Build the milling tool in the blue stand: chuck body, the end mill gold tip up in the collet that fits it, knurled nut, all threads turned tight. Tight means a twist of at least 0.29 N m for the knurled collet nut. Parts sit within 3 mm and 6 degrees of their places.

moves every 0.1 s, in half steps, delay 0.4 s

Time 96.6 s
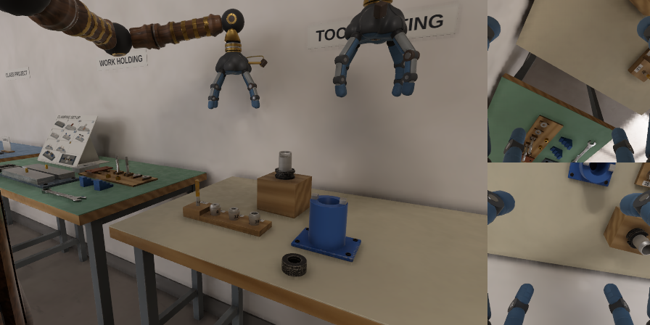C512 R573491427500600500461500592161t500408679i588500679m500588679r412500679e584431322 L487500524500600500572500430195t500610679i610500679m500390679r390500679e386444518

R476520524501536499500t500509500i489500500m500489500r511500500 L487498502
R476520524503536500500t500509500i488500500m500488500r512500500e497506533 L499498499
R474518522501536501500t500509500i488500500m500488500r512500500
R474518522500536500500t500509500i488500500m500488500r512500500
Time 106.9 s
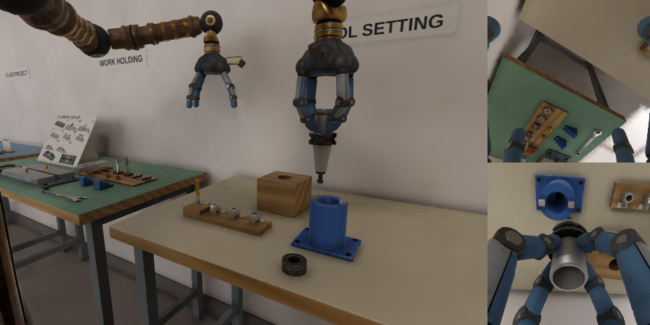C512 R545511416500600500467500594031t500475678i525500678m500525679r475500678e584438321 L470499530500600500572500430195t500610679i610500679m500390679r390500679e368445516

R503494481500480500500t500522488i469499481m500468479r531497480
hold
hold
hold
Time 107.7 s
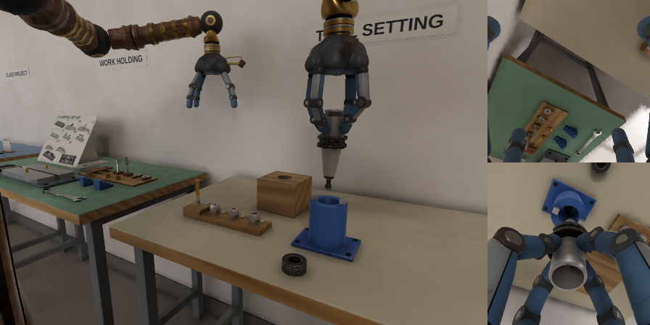C512 R547511408500600500437500578030t500475679i525500678m500524678r475500678e584439310 L471499530500600500572500430195t500610679i610500679m500390679r390500679e368445516

hold
R497514500500498500500
R497538503
R499568501500496500500e500540506
R500586500501494499500e497550506
R499590499t500523487m500469481e496552507
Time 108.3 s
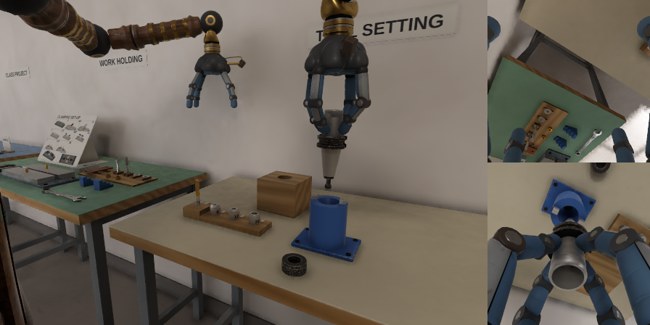C512 R547511408500600500437500578030t500474679i525500678m500524678r475500678e584439310 L470499530500600500572500430195t500610679i610500679m500390679r390500679e368445516

R497580497500498500500e496546507
R497556497500498500500e496534507
R496534499e497522506
R499520499e499514501
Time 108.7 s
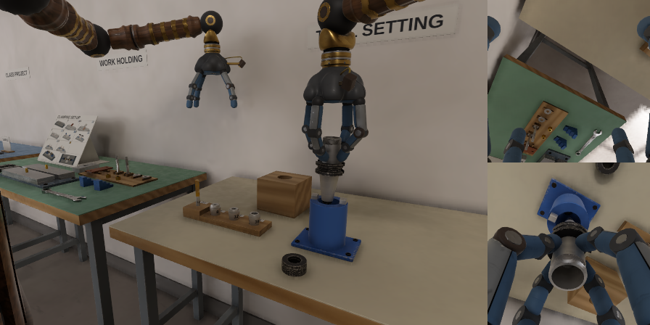C512 R547528409500600500434500575030t500474679i525500678m500524678r475499678e584447311 L471499530500600500572500430195t500610679i610500679m500390679r390500679e368445516

R499518499e499514501
R499508499e499508504
Re500504503
hold
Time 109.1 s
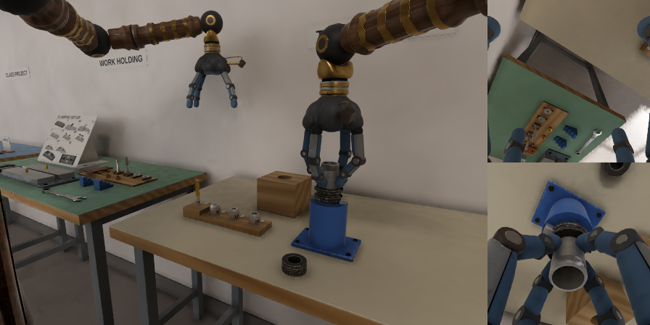C512 R547541408500600499434500575031t500475679i525500678m500525678r475499678e583455312 L471499529500600500572500430195t500610679i610500679m500390679r390500679e368445516

hold
R499504499t500517491i476499487m500476487r524499487
Rt500506497i491500496m500491496r509500496
R499500499t500499500i501500500m500501500r499500500
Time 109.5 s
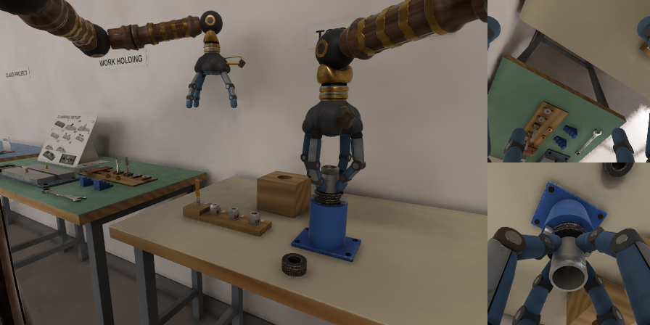C512 R547542408500600499434501575030t500475679i525500678m500524678r475499678e583456312 L470499529500600500572500430195t500610679i610500679m500390679r390500679e368445516

Rt500499500i501500500m500501500r499500500
R499500499t500499500i501500500m500502500r499500500
Rt500498500i502500500m500502500r498500500
Rt500495500i505500500m500506500r494500500
Rt500488499i512500499m500511500r488500500
Ri511500500m500511500r489501500
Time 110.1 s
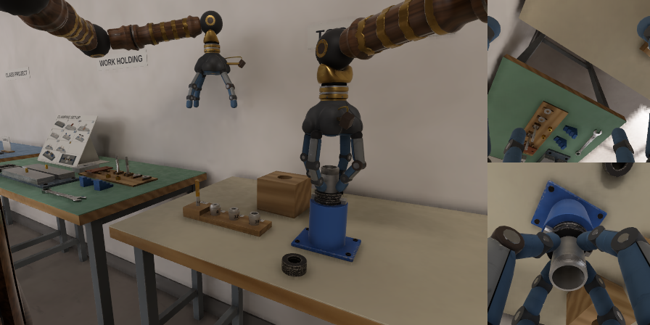C512 R547542408500600499434501575035t500472679i528500679m500526679r473499679e583457312 L470499530500600500572500430195t500610679i610500679m500390679r390500679e368445516

Rt500494500
hold
R499496499t500502500i497500500m500498500r502500500
R499480499i497500499m500497499r503500499
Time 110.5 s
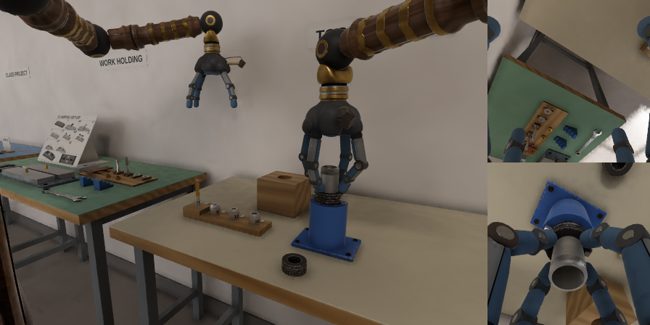C512 R547542409500600500434500575050t500464679i535500678m500534678r466499679e583457312 L470499530500600500572500430195t500610679i610500679m500390679r390500679e368445516

R499460499t500508497i488500496m500489496r512500496
R496434499500502500500t500501500i500501500m500500501r500500501e506464503
R487420505500506500500t500505499i493500498m500493498r507500498e508452512
R458438522500510500500t500498502i503500502m500504502r496500502
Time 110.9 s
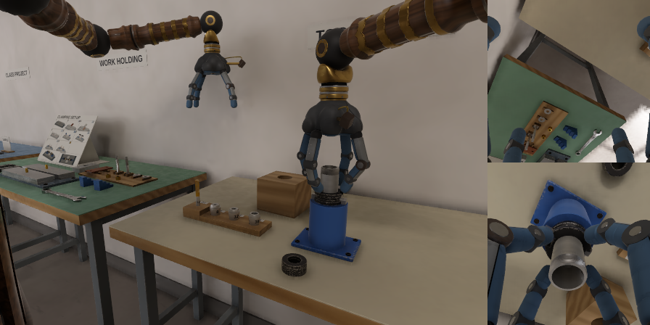C512 R547542409500600500434500575057t500461679i539500679m500538679r462500679e583457312 L470499530500600500572500430195t500610679i610500679m500390679r390500679e368445516

R428470537500514500500t500502500i497500500m500497499r504500499
R413500545500518500500t500498501i504500502m500504502r496500502
R411518546500518500500e494526595
R413530545500518500500i503500501e490532594
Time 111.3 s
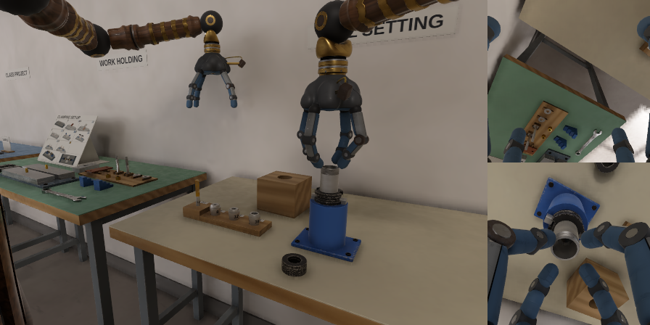C512 R545528410500600500436500577047t500466678i533500677m500532677r468500677e584449312 L470499529500600500572500430195t500610679i610500679m500390679r390500679e368445516

R414536543500518500500e484536594
R415540542501516501500e477540593
R417542540501516501500
R420546540501518501500
